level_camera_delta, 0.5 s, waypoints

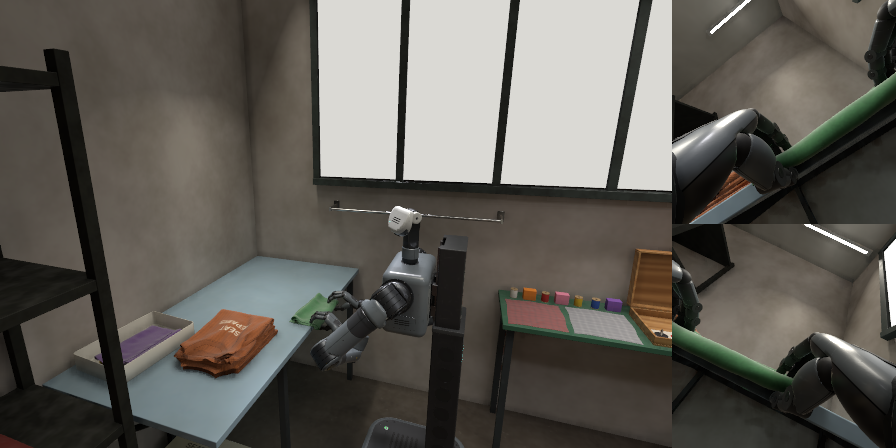R -30 878 1725, -93 36 6, -35 -93 13, 23, tips 17 26 124, 25 65 125, 6 66 125, -14 67 121. L -97 880 1549, -85 36 38, 34 93 -12, 24, tips 17 -27 124, 25 -67 125, 6 -68 125, -14 -67 121. Base. Camera 1680, 0 26 97, 100 1 0

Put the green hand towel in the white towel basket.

R502496499499500498482t501513497i499489498m500493498r501488499 L502497499500500499484t500490498i500509498m500507499r501511500 B500500500
